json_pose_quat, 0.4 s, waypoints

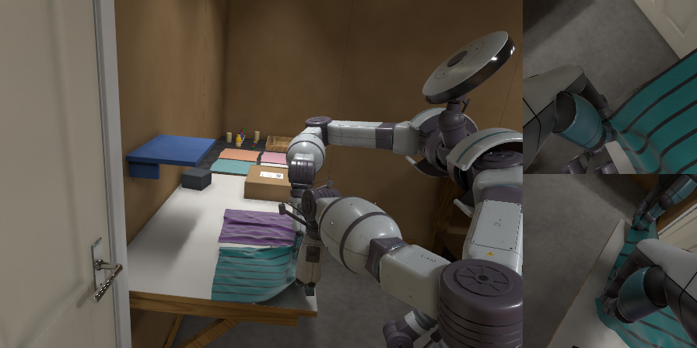R 519 -1 898, 0 -25 -97, 1 97 -25, 0, tips 20 51 153, 30 60 154, 5 62 155. L 522 210 902, 0 -53 -85, -1 -85 53, 0, tips 19 -50 153, 31 -60 154, 5 -63 156. Base. Camera 620 1102 1509, 4 -95 -32, -100 -7 7
{"right": {"position": [0.519, -0.001, 0.898], "rotation": [0.002, 0.003, 0.992, -0.124], "gripper": 0.000, "thumb": [0.020, 0.051, 0.153], "index": [0.030, 0.060, 0.154], "middle": [0.005, 0.062, 0.155]}, "left": {"position": [0.522, 0.210, 0.902], "rotation": [0.276, 0.961, -0.004, -0.001], "gripper": 0.000, "thumb": [0.019, -0.050, 0.153], "index": [0.031, -0.060, 0.154], "middle": [0.005, -0.063, 0.156]}, "base": [0.000, 0.000, 0.000]}

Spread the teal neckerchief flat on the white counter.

{"right": {"position": [0.520, -0.003, 0.888], "rotation": [0.002, 0.003, 0.996, -0.085], "gripper": 0.001, "thumb": [0.025, 0.080, 0.140], "index": [0.029, 0.042, 0.145], "middle": [0.007, 0.051, 0.149]}, "left": {"position": [0.520, 0.210, 0.892], "rotation": [0.262, 0.965, -0.004, 0.000], "thumb": [0.025, -0.078, 0.141], "index": [0.028, -0.042, 0.146], "middle": [0.007, -0.051, 0.149]}}
